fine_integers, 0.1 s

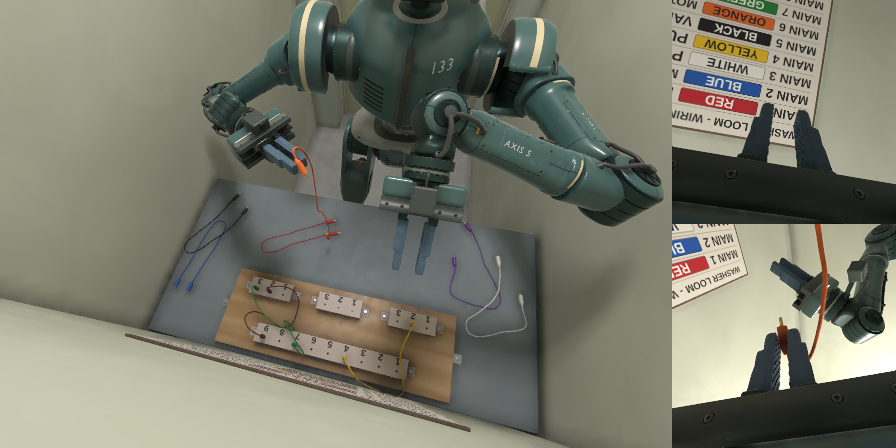R 385 -150 472, 52 85 12, -85 53 -7, 10. L 511 58 450, 82 0 -57, 0 100 1, 22. Base. Camera 676 18 906, -41 -16 -90, -24 97 -6
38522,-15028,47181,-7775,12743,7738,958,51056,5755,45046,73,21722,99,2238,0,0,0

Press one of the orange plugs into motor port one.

39145,-10117,44032,-7521,12901,8892,37,51062,5755,45027,81,21725,91,2238,-10,-3,-3
